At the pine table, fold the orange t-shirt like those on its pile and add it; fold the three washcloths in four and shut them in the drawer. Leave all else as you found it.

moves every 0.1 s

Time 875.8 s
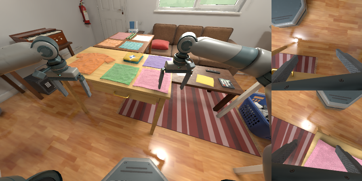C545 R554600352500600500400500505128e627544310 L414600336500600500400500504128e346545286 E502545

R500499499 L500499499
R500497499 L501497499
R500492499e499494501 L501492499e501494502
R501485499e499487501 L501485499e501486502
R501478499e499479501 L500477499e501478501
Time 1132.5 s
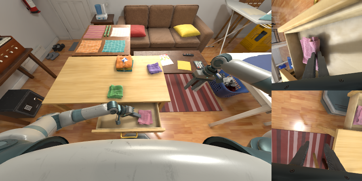C557 R602647345482598500402482500051e655571272 L507689303569572499428569500008e380628276 E500557

L496506499e498499499
L497503499e499499500
hold
hold
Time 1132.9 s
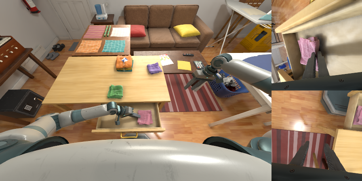C557 R602647345482598500402482500051e655571272 L506691303569572499428569500008e380628276 E500557

hold
L501498500500500500510
L502496500500500500519
L504494499
L504494499
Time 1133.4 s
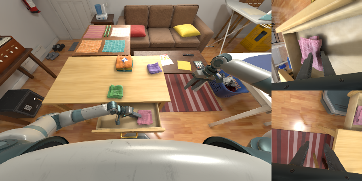C557 R602647345482598500402482500051e655571272 L506690303569572499428569500027e380628276 E500557

hold
L501497499
L496495499
L491492499
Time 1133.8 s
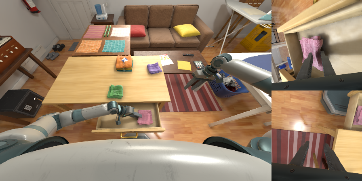C557 R602647345482598500402482500051e655571272 L507689303569572499428569500027e381628276 E500557

L486489499
L483488499
L484488499
L486490499
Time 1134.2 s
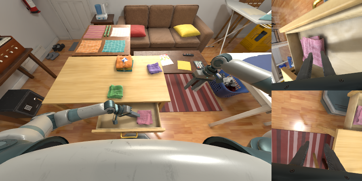C557 R602647345482598500402482500051e655571272 L502685303569572499428569500027e376625275 E500557

L491493499
L495496499
hold
hold
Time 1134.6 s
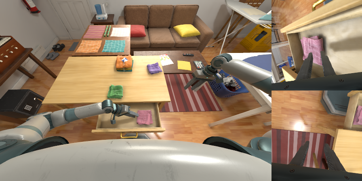C557 R602647345482598500402482500051e655571272 L500684303569572499428569500027e374623275 E500557

hold
L497491499501499500500
L495482499
L494475499501499500500
L494472499501499500500
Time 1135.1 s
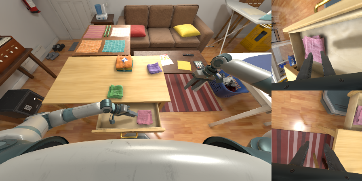C557 R602647345482598500402482500051e655571272 L499679303569572501428569500027e372622275 E500557

L494470500501498500500
L495470501501498501500
L496469503501498501500
L498469504501498501503
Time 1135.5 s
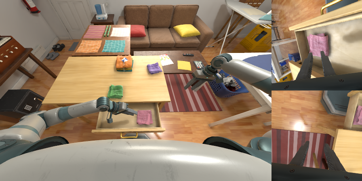C557 R602647345482598500402482500051e655571272 L497669303568573503427568499027e370620276 E500557

L499469507501498501500e499491514
L501469509501498500503e502492516
L503471512501498500500e504493518
L505472516501497501500e507494520
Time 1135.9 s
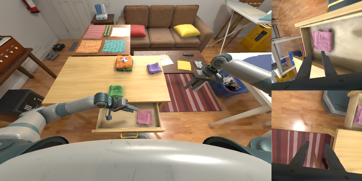C557 R602647345482598500402482500051e655571272 L497660306568574505426568498031e370617280 E500557

L507474520502497501500
L509475524502497501505
L510478529502497501500
L512480533501497501500
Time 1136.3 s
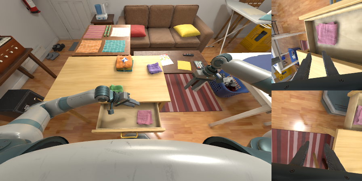C557 R602647345482598500402482500051e655571272 L500651313566574509426567497036e374615288 E500557

L513483538501497501500
L515484541502497501505
L516487546502497501500
L517490550502497501500
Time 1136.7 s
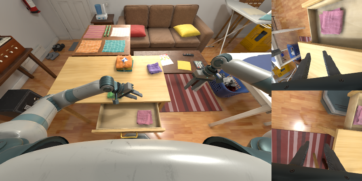C557 R602647345482598500402482500051e655571272 L505646326565575512425566495041e382613298 E500557

L518493554502497501500
L518495557502497501505
L518497559502497501500e529489529
L518499561502497501500e531488528
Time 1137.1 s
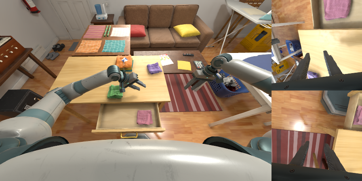C557 R602647345482598500402482500051e655571272 L512643348563576516424565494046e392611308 E500557

L518502562502497501500e533489527
L518504563502496501504e535491524
L517506562502496501500e536491523
L516508561502496501500
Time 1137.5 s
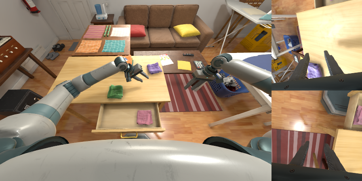C558 R602647345482598500402482500051e655571272 L518645367562576519423564492050e403607316 E500557

L515510559502497501500
L514511558502497501500
L513512554502497501500
L511513551503497501500
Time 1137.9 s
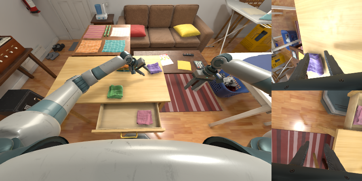C558 R602647345482598500402482500051e655571272 L524649390560577522423563491050e416604323 E500557

L510514546503497501500
L509515542502497501500
L507514537502497501500
L506515532502497501500
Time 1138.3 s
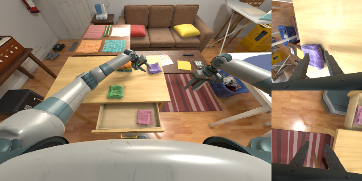C558 R602647345482598500402482500051e655571271 L528654405559577525422562490050e429601326 E500557

L505515526502497501500
L504514522
L502512518502498501500
L501511514
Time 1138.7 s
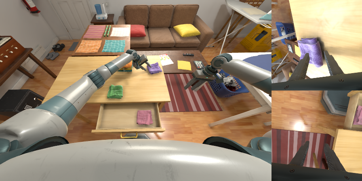C558 R601647345482598500402482500051e655571271 L529659414557577527422562489050e439599328 E500557

L501507508
L500503504
hold
L498499499500499500500
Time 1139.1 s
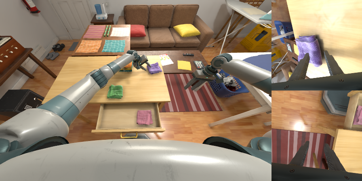C558 R601647345482598500402482500051e655571271 L530661417557577528422562489050e442599328 E500557

hold
hold
hold
L503502499
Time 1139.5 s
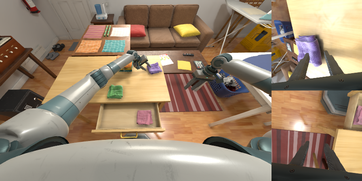C558 R601647345482598500402482500051e655571271 L530661417557577529422562488050e442599328 E500557

L506504500
L508506500
L508506501
L509504501
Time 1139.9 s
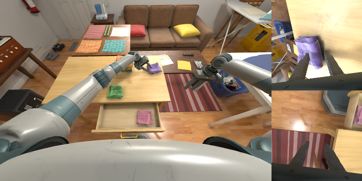C558 R601647345482598500402482500051e655571271 L532664417557577529422561488050e446599328 E500557

L509502501500500500493
L508502501
L506503500501500500493
L501502500
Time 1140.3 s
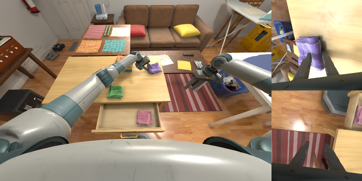C558 R601647345482598500402482500051e655571271 L535665418556578529422561488036e451597328 E500557

L498502499501500500492
L497502498
L497501498500500499497
L498501498
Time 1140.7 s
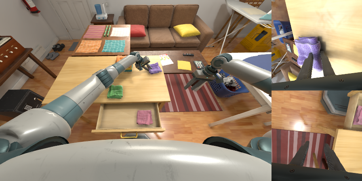C558 R601647345482598500402482500051e655571271 L535666418556577529422561488025e451598328 E500557

L499501499500500500494
L500502499
L502501499500500500495
hold
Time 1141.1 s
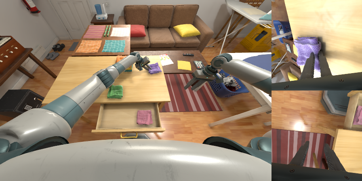C557 R602647345482598500402482500051e655571272 L535666418556577529422561488015e452598328 E500557

L502501499500500500493
L501502499500500500493
L500501499500500500495
L499501499501500500495
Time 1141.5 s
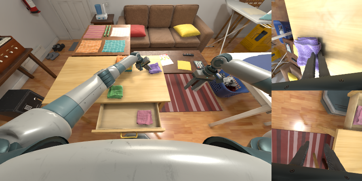C557 R601647345482598500402482500051e655571272 L535667418557577528422561488010e453597328 E500557

L499501499501500500495
hold
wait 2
L500497498
L501493497499500500500
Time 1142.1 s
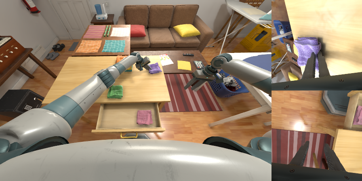C557 R601647345482598500402482500051e655571272 L536666418557577529422561489009e453598328 E500557

L503485497
L505477496499501499500e497490506
L506470495
L505466494499501499500
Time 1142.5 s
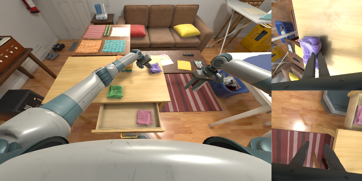C558 R601647345482598500402482500051e655571271 L537659417557577528422562488009e451595329 E500557

L504465493499502499500
L503466492498502499500
L502465491
L501465489498502499500
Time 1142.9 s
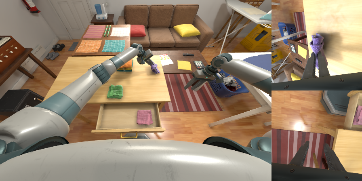C558 R601647345482598500402482500051e655571271 L539649415558578526422562489009e447592331 E500557

L499465486
L498464483498502499500
L498464480498502499500
L497466478498503499500e483490504
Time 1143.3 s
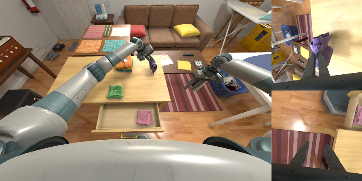C558 R601647345482598500402482500051e655571271 L539636410559578523422562489009e441590332 E500557

L498472476498503499500
L497478474498503499500
L496485470497503499500
L494490467497504499500
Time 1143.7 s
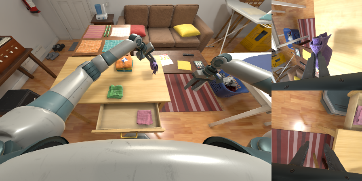C558 R601647345482598500402482500051e655571271 L538630402559578520422562490009e434589333 E500557

L492493461497504499500
L490495455497504500500
L488495449497504500500
L486495446497505500500e470510491
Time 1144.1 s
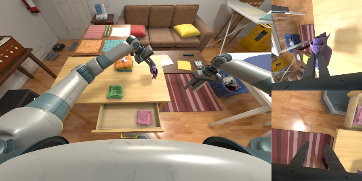C558 R601647345482598500402482500051e655571271 L534628386560579514422562491009e426592330 E500557

L484496443497505499500e469510490
L484497444497505499500e471509490
L488497459497504499500
hold
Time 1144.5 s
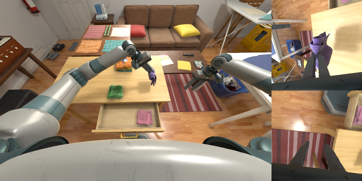C557 R602647345482598500402482500051e655571272 L530627369561579509422562493009e415595327 E500557

hold
hold
hold
hold
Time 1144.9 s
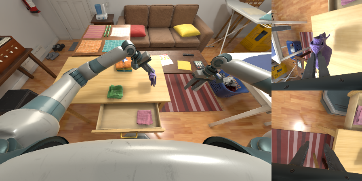C558 R602647345482598500402482500051e655571271 L530627369561579508422562493009e414595327 E500557

hold
L499499499
hold
hold
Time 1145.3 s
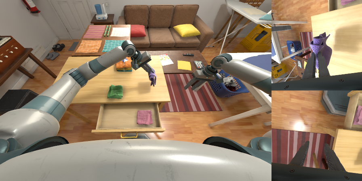C558 R602647345482598500402482500051e655571272 L530627369561579508422562493009e414596327 E500557

hold
hold
hold
hold
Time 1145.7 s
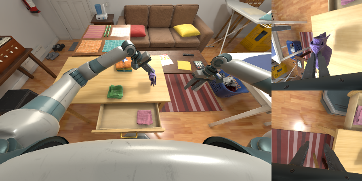C558 R602647345482598500402482500051e655571272 L530627369561579508422562493009e414596327 E500557

hold
hold
hold
hold
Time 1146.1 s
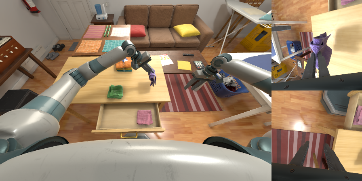C558 R602647345482598500402482500051e655571271 L530627369561579508422562493009e414596327 E500557

hold
hold
L493498480500502500500
L488498461499503500500
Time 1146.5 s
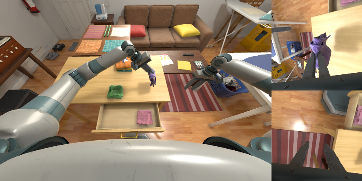C558 R601647345482598500402482500051e655571271 L529627366561579507422562493009e414596326 E500557

L483498448498504500500
L483498446497504499500
L483499447497504499500
L484499448497504500500
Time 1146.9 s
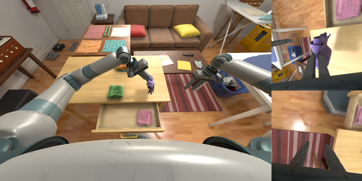C557 R602647345482598500402482500051e655571272 L524626350562579504422562495009e406599322 E500557

L484501448497504500500
L484501447498504500500
L483502447498504500500
L482502447498504500500
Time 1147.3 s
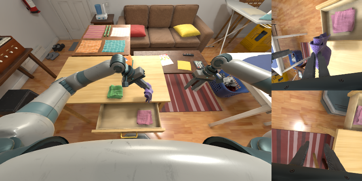C558 R602647345482598500402482500051e655571272 L519627333562579500421562496009e399603317 E500557

L483503449498504500500
L483504452498504500500e482506487
L483504456498504500500
L483505461
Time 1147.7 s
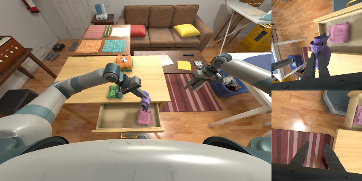C557 R602647345482598500402482500051e655571272 L512628315561579495421561498009e393605312 E500557

L484505468499502499500
L484507474
L484509480
L484513485
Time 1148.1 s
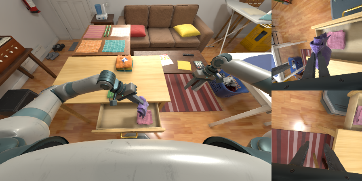C557 R602647345482598500402482500051e655571272 L508631307562578494421562498009e387607307 E500557

L485517488501501500500
L485521490502500499500
L486523492
L486524495503499499500
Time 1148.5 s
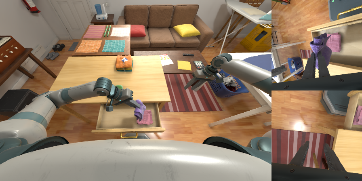C557 R602647345482598500402482500051e655571272 L502639303562578495422562499009e380610299 E500557

L488523497503500499500
L489524498503500499500
L490524499
L491525499502499499500
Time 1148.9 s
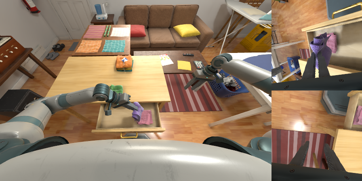C557 R602647345482598500402482500051e655571272 L499647303563578497422563500009e375613292 E500557

L492523499502499498500
L492521499
L494516499502500499500
L495511499
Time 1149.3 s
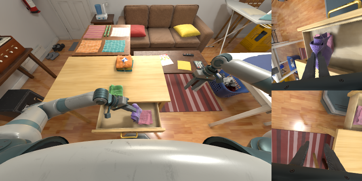C557 R602647345482598500402482500051e655571272 L497654303564577499423564500009e372615286 E500557

L497506499
hold
hold
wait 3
L500504500
